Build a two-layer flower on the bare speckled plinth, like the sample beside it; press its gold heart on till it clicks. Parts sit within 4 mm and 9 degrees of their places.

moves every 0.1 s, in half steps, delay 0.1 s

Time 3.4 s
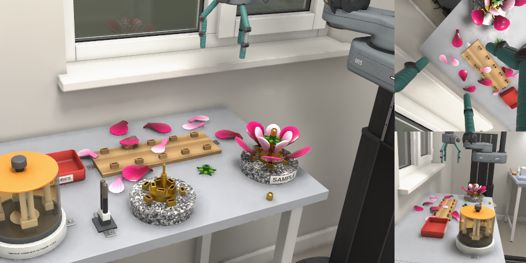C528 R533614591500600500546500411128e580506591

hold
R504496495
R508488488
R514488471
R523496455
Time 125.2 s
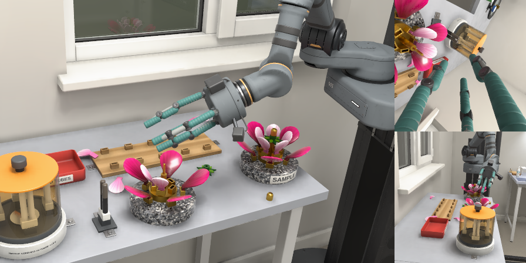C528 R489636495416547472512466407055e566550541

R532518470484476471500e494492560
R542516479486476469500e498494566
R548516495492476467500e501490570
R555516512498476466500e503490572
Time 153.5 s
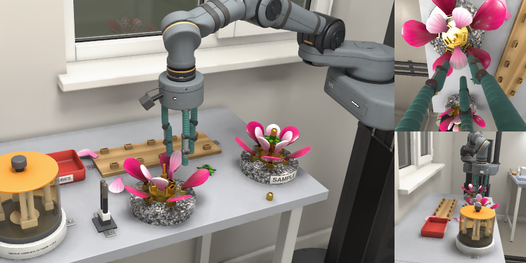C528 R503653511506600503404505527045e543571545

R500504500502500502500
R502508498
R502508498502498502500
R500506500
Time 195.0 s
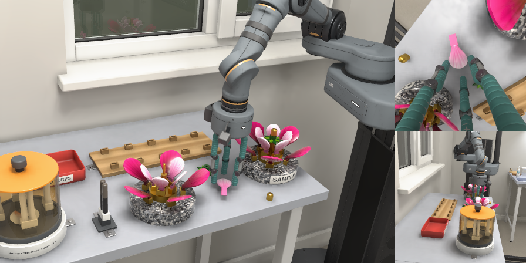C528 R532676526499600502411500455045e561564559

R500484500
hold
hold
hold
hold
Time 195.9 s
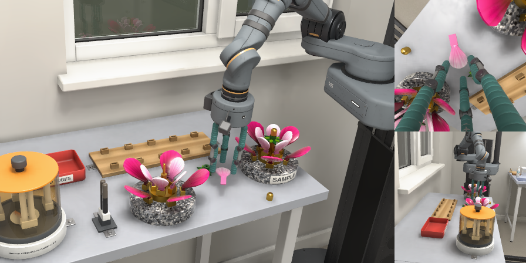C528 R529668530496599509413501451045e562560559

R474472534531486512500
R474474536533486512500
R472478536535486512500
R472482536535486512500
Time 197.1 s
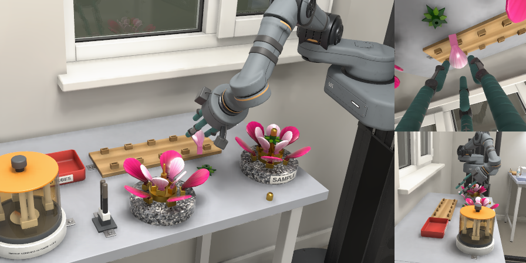C528 R512656554466562570428531438045e561569538

R476496534536490504500
R476500534536490504500
R476508532534492504500
R478516529530494502500
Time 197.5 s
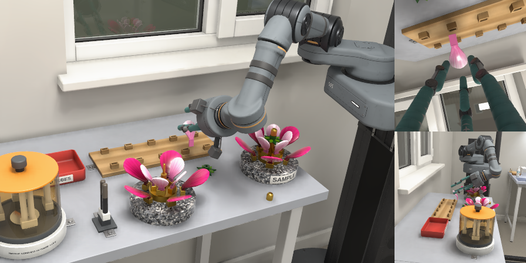C528 R507656560460544581431543442045e557579532

R487522519518496501500
R493522508
R500514502
hold
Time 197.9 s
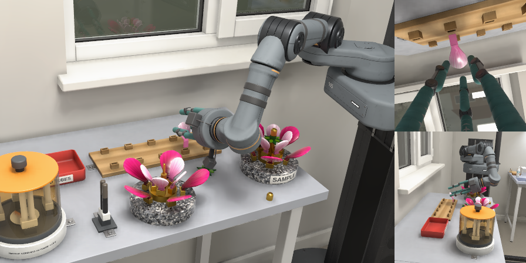C528 R505660563458537583431547445045e556586530

R500500500
hold
hold
R500504500
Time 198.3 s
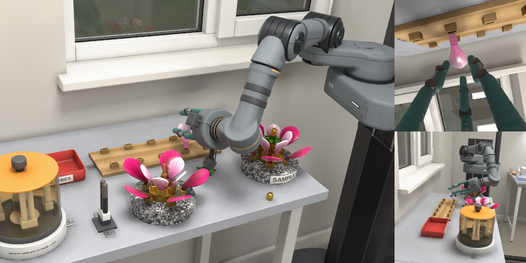C528 R505660563458537583431547444045e556585530

R498506500502500500500
R498508500
R498506498
R500506498
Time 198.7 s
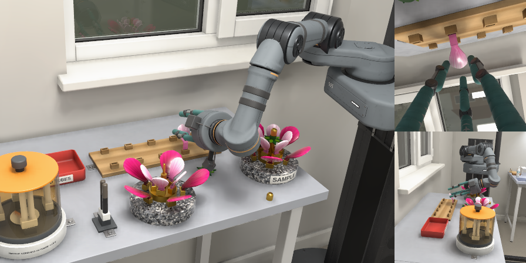C528 R505662563458536583431547445045e555587529

R502506500
R500506500
hold
hold
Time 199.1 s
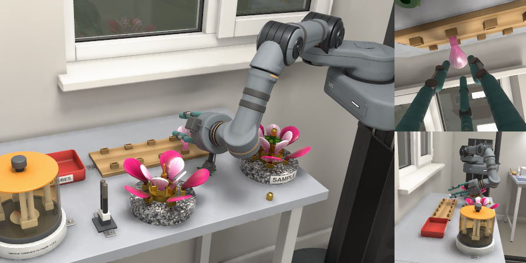C528 R505663563458537583431547445045e555588529

hold
R500506500
R502512500
R502512498
R500506498500500500510
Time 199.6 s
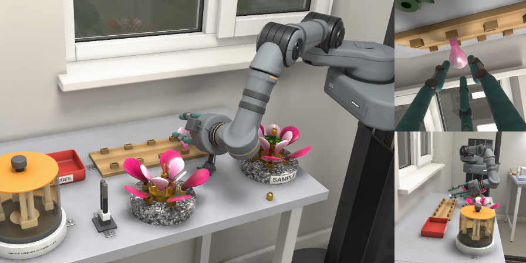C528 R505664562458536583431547445045e555590529

hold
R500502500
hold
R502498498
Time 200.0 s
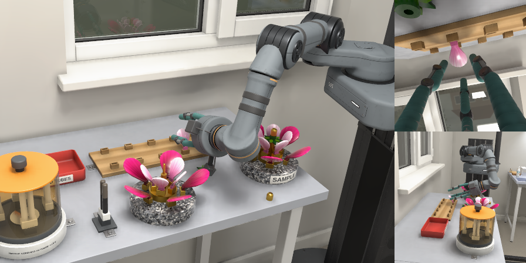C528 R505665562458536583431547445056e555590528

R509490485
R514482471496500500500
R509478479484500493500
R502480494473500486500
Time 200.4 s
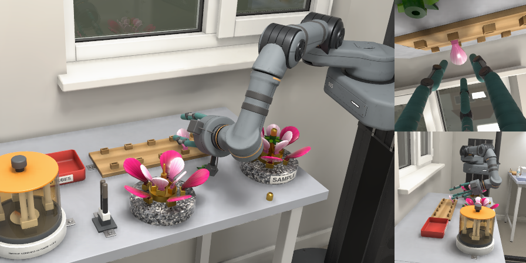C528 R507662558458539582432546444056e557585528

R497484510469500484500
R497488512467500484500
R495492510467502484503
R495494510467502482500
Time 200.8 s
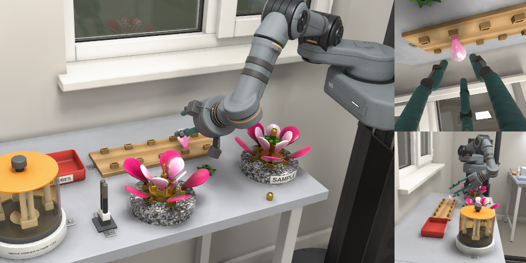C528 R506659560464561570437540433056e557570542

R495494510467500482500
R495494512465500484500
R495494512465502484500
R495496510467502484500
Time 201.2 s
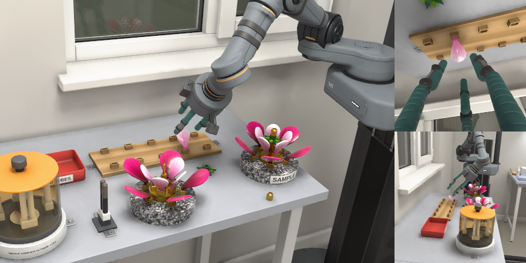C528 R505658562474583550441528424059e556559557

R493498510467500482500
R493498512467500482500
R493498512467500484500
R493500512467500484500
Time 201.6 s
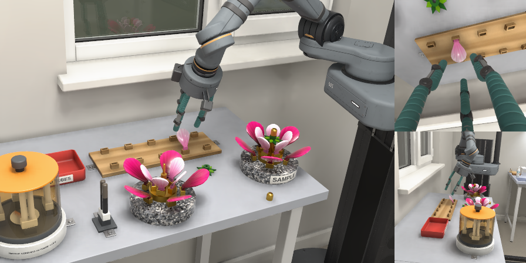C528 R504657564486595528444516419059e554553571

R493506512471500486500
R495512512477500488500
R497510508486500493500
hold
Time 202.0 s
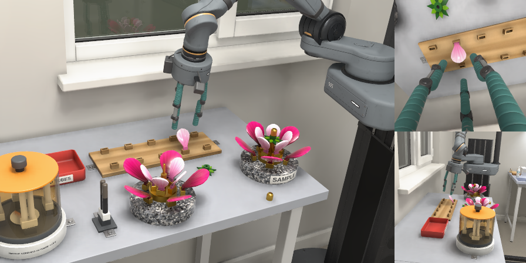C528 R503659567494599512445506417059e551553580

hold
hold
hold
R498518504500502502500e498516504
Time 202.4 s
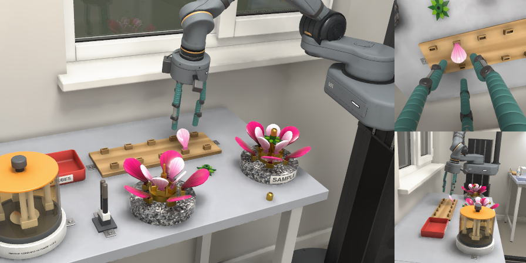C528 R503659567494599512445506417059e551553580

R498534504
R498536504
R498530502498500500500
R500520502
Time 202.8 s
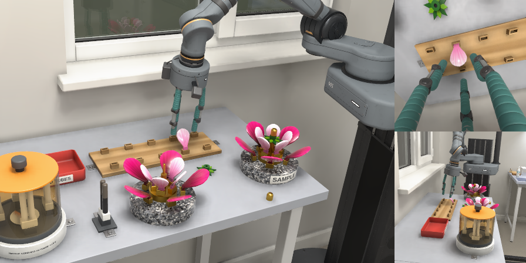C528 R503666567493599511444506417059e549557581

R500510504
R500506502
hold
hold
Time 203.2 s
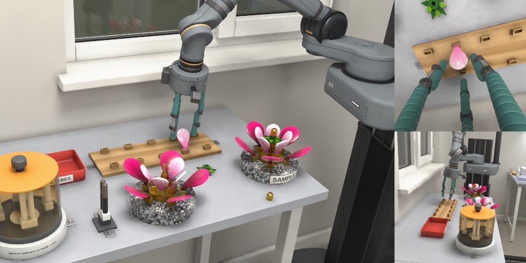C528 R503668568493599511444505417059e549558581

R500498500500500500475
hold
hold
hold
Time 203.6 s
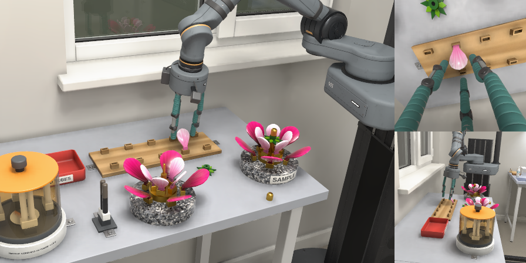C528 R503667568493599511444505417047e549558581

hold
hold
hold
R500494500
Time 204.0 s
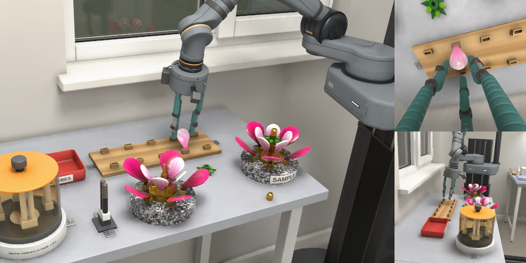C528 R503667568493599511444505417045e549558581

R500486500
R500480500
R500478500
R500476500
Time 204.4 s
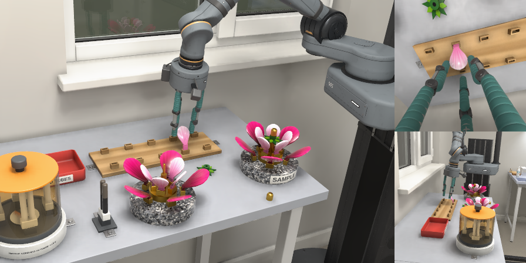C528 R503663568493599511444505417045e550556581

R500478500
R500486502
hold
R500500500
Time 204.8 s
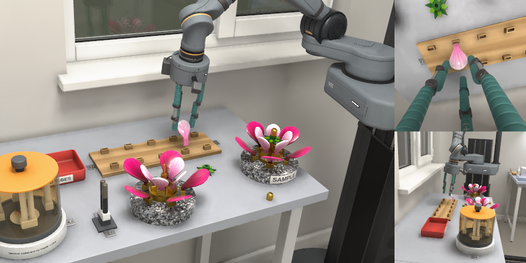C528 R502660568493599511444505417045e551554582

hold
R500496498
R499480492
R495460484
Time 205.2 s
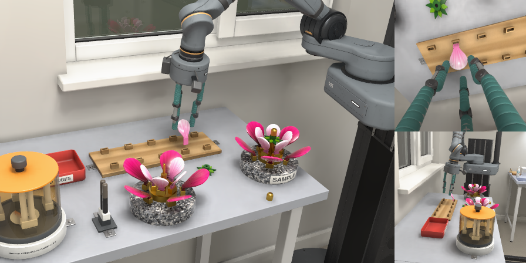C528 R502659567493599511444505417045e551553582

R489444461502500500500
R480436437
R475442418504500502500
R474452408504500502500
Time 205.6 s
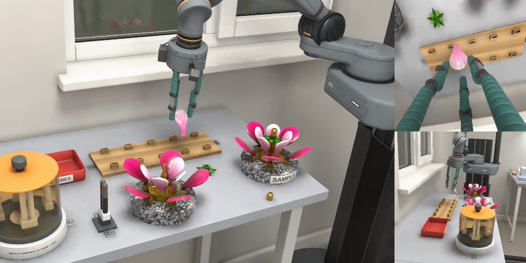C528 R498645553493599512444506417045e551551574

R474464406506500502500
R470474402
R469488398504500502500
R469502400504500504500
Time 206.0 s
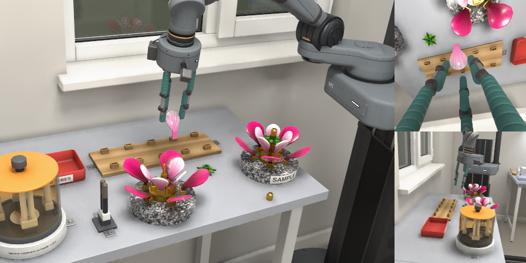C528 R492640531492599515444508418045e546558556

R470518402504500504500
R474534412504500504500
R480544437
R488548463
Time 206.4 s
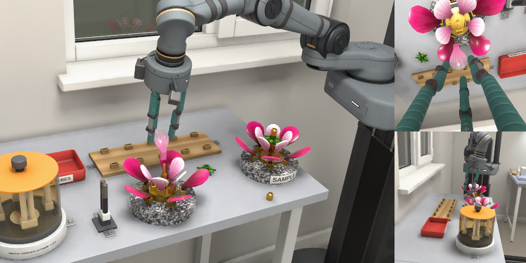C528 R487646516491598518443510418045e542572537

R493538485
R496526498
R498514500
hold
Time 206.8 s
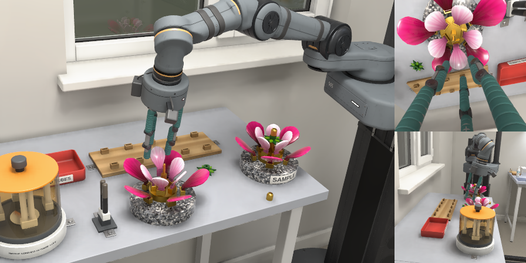C528 R487652514490598517443509418045e541576536

hold
hold
R500506502500498500500
R500510500
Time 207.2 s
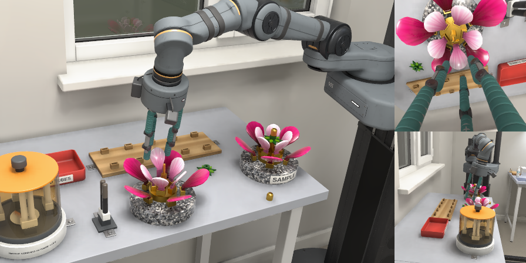C528 R486653514490598517444509418045e541576536

R500510500500498502500
R500506500
R500504500
R500506500
